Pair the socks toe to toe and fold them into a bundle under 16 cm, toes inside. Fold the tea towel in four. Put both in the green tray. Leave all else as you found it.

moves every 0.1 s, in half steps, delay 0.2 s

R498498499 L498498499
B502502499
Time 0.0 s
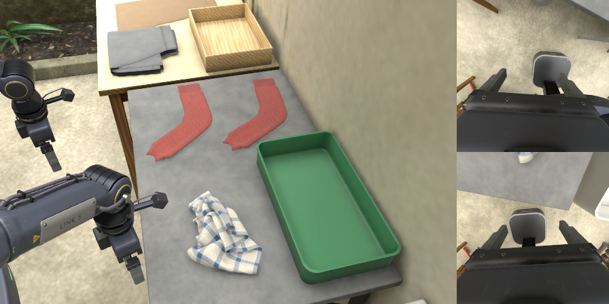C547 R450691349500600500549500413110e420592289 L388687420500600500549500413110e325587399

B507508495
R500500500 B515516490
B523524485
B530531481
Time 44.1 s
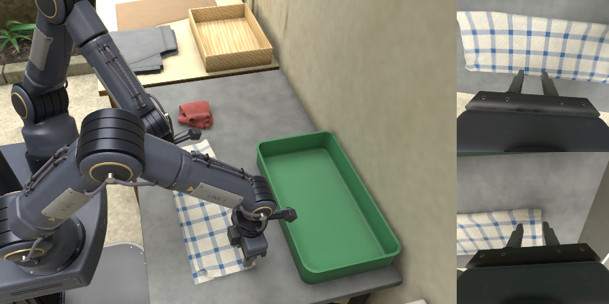C547 R514716366493600502529504404040e460606349 L473707402523597510530503405037e419594437

R503500504 L535504381503500490500
L535512385504500488503
L533524389502502488500
L528530402501502489500
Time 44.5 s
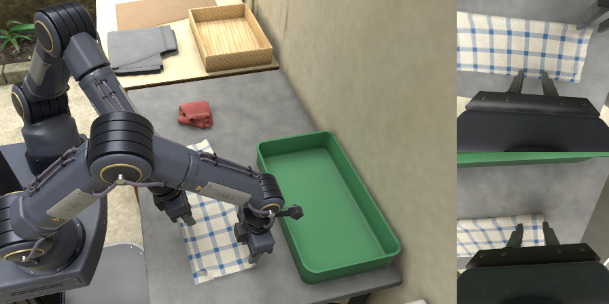C547 R515716367492600502529504404040e461608349 L481709377529595513530504405037e422603417

L525528416503500490504
L521522434504500488500
L513516453503500490500
L505510473501500494500
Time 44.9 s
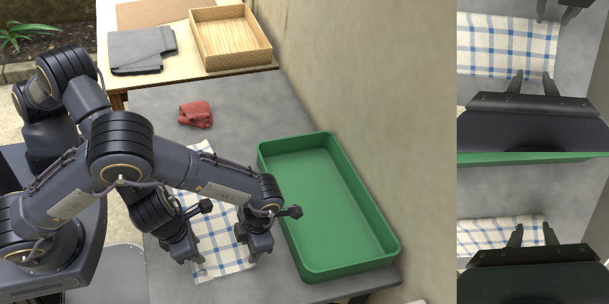C547 R515716367492600502529504404040e461608349 L486715360536592515530504405041e423615402

L501502494
hold
hold
hold
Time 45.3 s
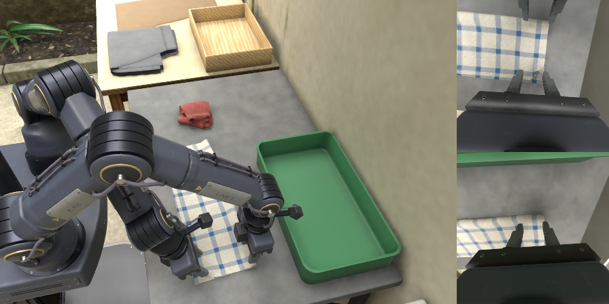C547 R515716367492600502529504404040e461608349 L487716358538591516531504405041e423618399

hold
hold
R497496501 L496498503
hold
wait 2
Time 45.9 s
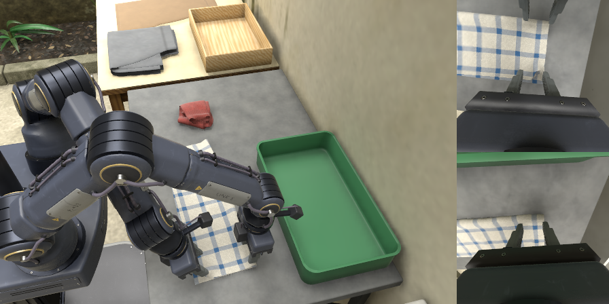C547 R515716367492600502529504404040e461608349 L486716358538591516531504405041e423618399

R502516496 L502508488
R504530493 L506518476
R502524492 L505526482500498500500
R499510497 L501526494
R500516496 L497526501
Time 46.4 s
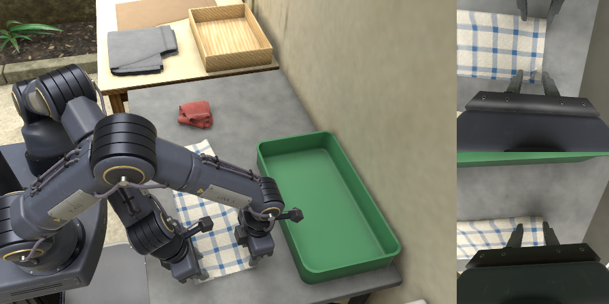C547 R515720365492600502529504404040e463610349 L487718355537591516531504405041e424622396

R502528492500498500487 L497526501498500499487e511516497
R499522497 L497516505501500498500
R496506507501500498473 L494506511503500499473
R495502513503500499500 L493504514504498502500
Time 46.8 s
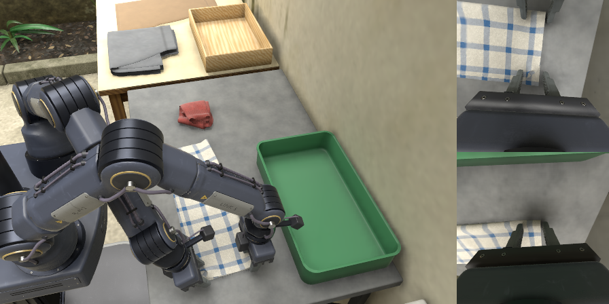C547 R516724364492600502529504404041e465612349 L488723355538591516531504405033e425624395

R493502519505500503460 L494504515504498502490
R492500520510500503500 L493504517507496504493
R494500515512500504500 L491504518510494503495
R494502511513500505500 L494506512512494504500
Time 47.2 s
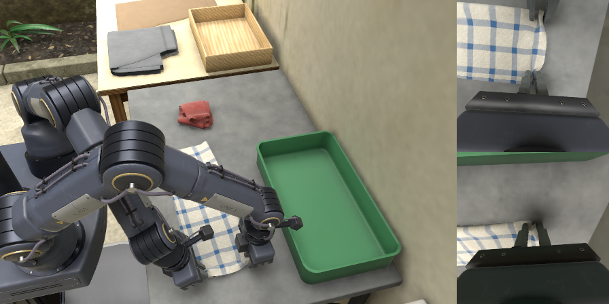C547 R515724367491599505529508405004e465612349 L487723358537591520533507406005e425624395

R495500509512502504500 L495506509509496505500
hold
R496502507 L495506506504500502500
L495506506502500501490
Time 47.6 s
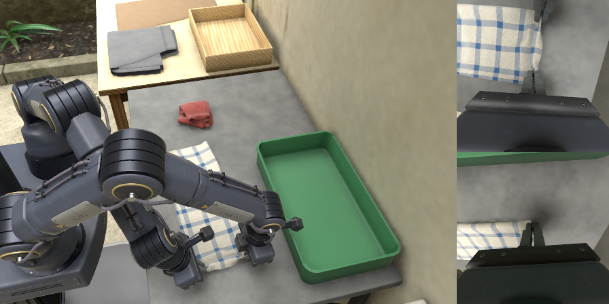C547 R515724368489599512528515405004e465613345 L487723359534590526535513407004e425626394

hold
R495500509 L495502506
R491486522498498499500 L493490519496502498500
R485468537492498498500 L486472536493504496500
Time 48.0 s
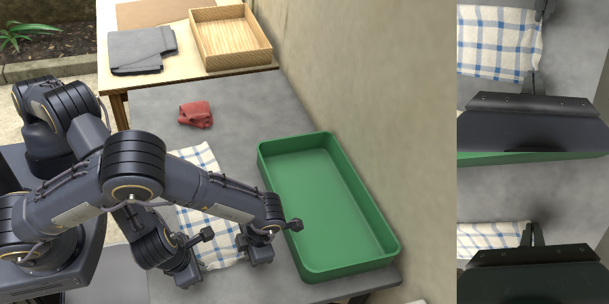C547 R515724368489599512528515405004e465613345 L486723359534590526535514407003e425626394

R482446552488498496500 L481448553490504493500
R478432563488498496500 L478434563490504493500
R477426571488498496500 L474428572489504494500
R474426577488498496500 L474426577489504494500
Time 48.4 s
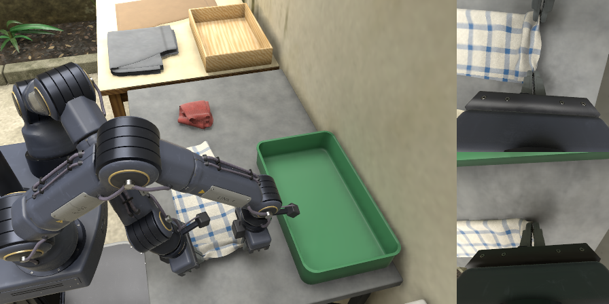C547 R512717376491599507529509405004e460607353 L484716367538590521533507406003e420612402

R472424580487498495500 L474424581490504493500
R472426580488498496500 L472428580490504493500
R473426583488498496500 L471428582490504493500
R473432583488498496500 L473434583491506495500
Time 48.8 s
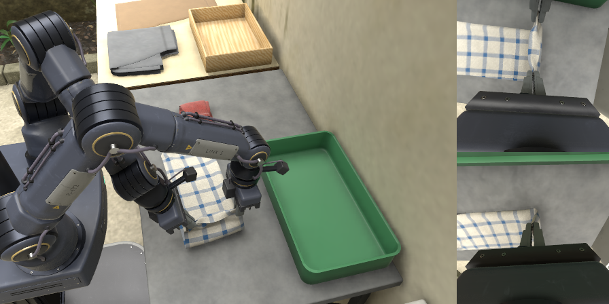C547 R506699394494600497531499405004e452600362 L478699385544589511530497405003e410595420

R469446590488498496500e475496561 L471448591491506495500
R468466596490498497500 L468466596491504495500
R464492603492498498500 L465490601493502496500
R465516601494498499500 L465516601494502499500
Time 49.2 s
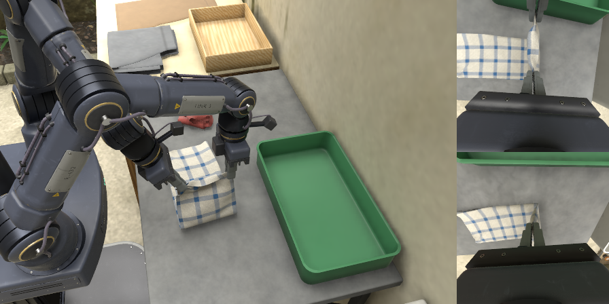C547 R501688413497599489532491406004e447599374 L472688404548588503526489404003e399585440

R469540594496500498500 L469540594495502502500
R472556589496500498500 L472554589495502502500
R471566586496500498500 L474564585495502502500
R471570582496500498500 L471568582495502502500
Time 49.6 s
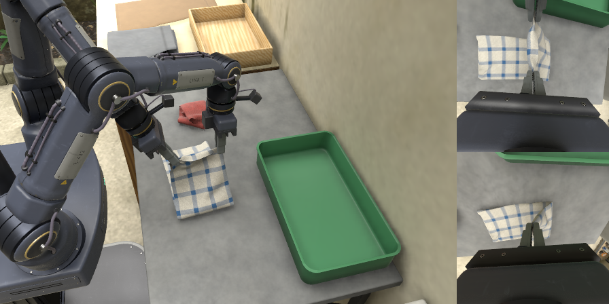C547 R495693431497599485532487406004e447606389 L467693422548588499524485404003e395584451

R475564575497500496500 L471564573495502502500
R477560567496498498500 L473558565495502502500
R478560563496498498500 L478556563496502500500
R481558558 L483554559496502500500
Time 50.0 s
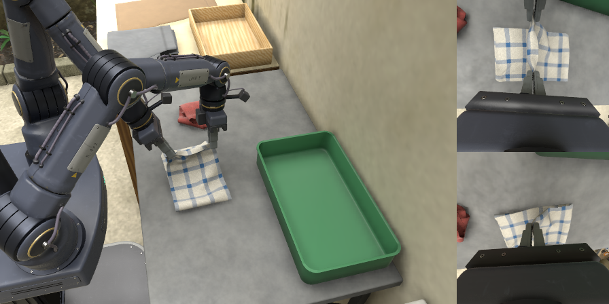C547 R490707448499598482532483407004e447618404 L461707439546588494523481404003e400586437

R483550550497500496500 L485548551496502500500
R487538538496500498526 L487538538494502499527
R490526524502500501500 L491526522499500502500
R494514512512500504500 L494514511511494506500
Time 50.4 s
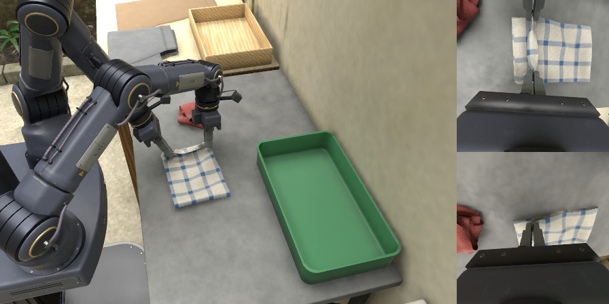C547 R486720460500598479532480408004e446630414 L457719451546588489521477405003e418595430

R494504512518502505500 L494504512520492506500e490508454
R490498528520502506500 L488500528521490507500e490508459
R486500540518502505500 L486502540521490507500e496508473
R486502545518500505500 L486502545521490507503e500510478
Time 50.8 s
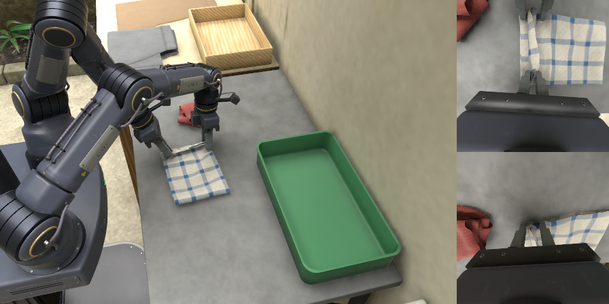C547 R485722464497599487532489406030e448630412 L456721454543590499526487404026e418598423

R487482529516500504500 L486492536513492509500e490486520
R495446506 L486478518500496513500e465448599
R502430488504500500503 L493468510494500511500e446432670
R504450475503500499500 L503468511496502507500e440450703
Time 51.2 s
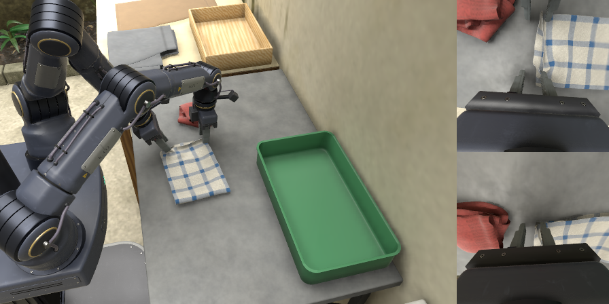C547 R482720471494600498532500405030e448627411 L454720462537592511532499405033e415594429

R507480465 L509470509497502505500e445478679
R510490460 L510472507497500505503e451496637
R509490457503500499500 L507474504497500505500e463504589
R511490449 L513478500496500507505
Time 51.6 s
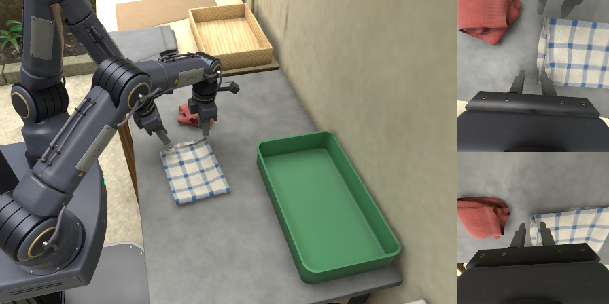C547 R484711466494600500532502405032e448620405 L454714465532594508531497405033e403587465

R516494430503500499500 L533486497493502510500
R522496410503500499500 L551496493491502513507
R527498397504500500500 L562502489490502515500
R525498396505500498504 L563506488491500513503
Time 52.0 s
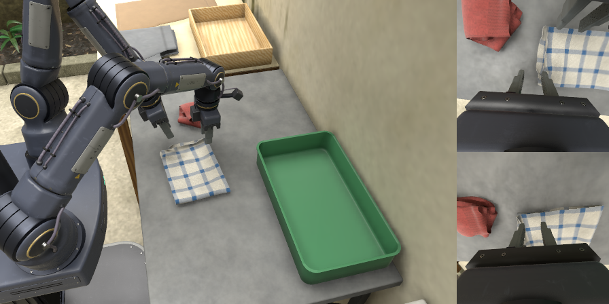C547 R487710451495600502532504405033e450612395 L461711465525597503531495405040e403590475

R523502399 L559510490489500512500
R523508404503500499505 L558512492489502512500
R522520414503500499500 L552514495491502513500
R520526427504500497506 L545514496491500513505
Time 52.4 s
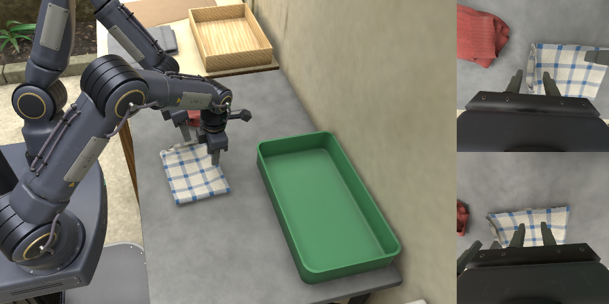C547 R493711431496600505532506406033e452606380 L474713463515599496531491405043e415596480

R514522447504500497500 L534512500491500513500
R509514464 L523506499492502512500
R503508481503500499500 L512502499
hold
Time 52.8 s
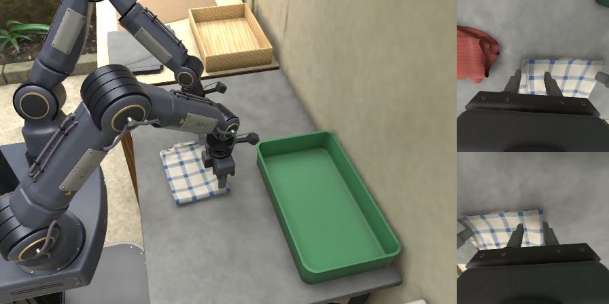C547 R496715419497600508532508406039e455605373 L482715463506599490532489406048e424603483

hold
hold
hold
hold
